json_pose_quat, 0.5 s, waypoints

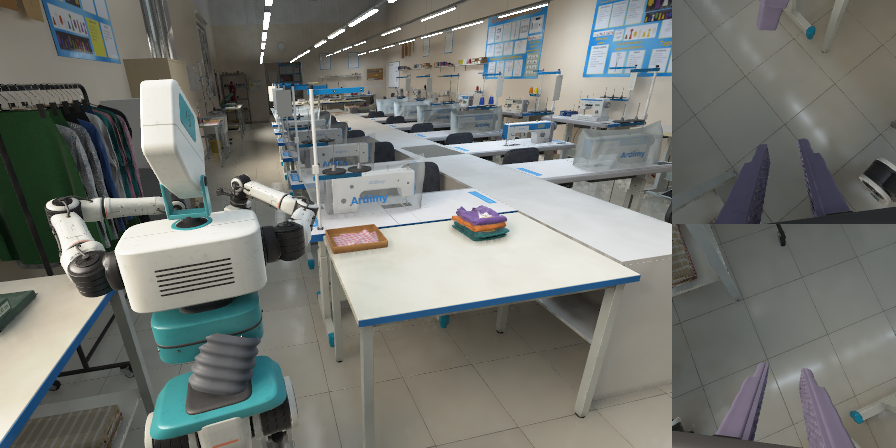R 596 -91 131, 19 24 -95, 80 -60 1, 36. L 451 23 131, 26 -20 -95, -61 -79 0, 34. Base. Camera -886 -106 743, 89 -26 -37, -30 -95 -5
{"right": {"position": [0.596, -0.091, 0.131], "rotation": [0.065, -0.884, -0.442, -0.137], "gripper": 0.036}, "left": {"position": [0.451, 0.023, 0.131], "rotation": [0.053, 0.934, -0.316, 0.156], "gripper": 0.034}, "base": [0.000, 0.000, 0.000]}

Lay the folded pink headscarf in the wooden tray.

{"right": {"position": [0.595, -0.091, 0.132]}, "base": [0.139, 0.000, 0.001]}
